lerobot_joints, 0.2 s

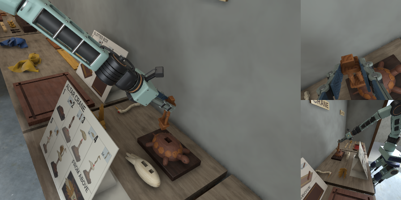R joints -44 40 -52 114 -53 -23 -88, 686 22 245, 76 -2 -65, -21 -95 -21, 37. Torso joints 387. Base. Camera 206 -455 691, 54 64 -55, 79 -61 6
{"j1.pos": -44.4, "j2.pos": 40.1, "j3.pos": -51.8, "j4.pos": 113.6, "j5.pos": -52.7, "j6.pos": -22.6, "j7.pos": -88.2, "grip.pos": 27, "t1.pos": 387.0, "forward.pos": 0.0, "left.pos": 0.0, "turn_left.pos": 0.0}

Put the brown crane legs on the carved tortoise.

{"j1.pos": -46.7, "j2.pos": 44.2, "j3.pos": -57.2, "j4.pos": 114.2, "j5.pos": -52.1, "j6.pos": -27.2, "j7.pos": -98.6, "grip.pos": 0, "t1.pos": 386.9, "forward.pos": 0.0, "left.pos": 0.0, "turn_left.pos": 0.0}
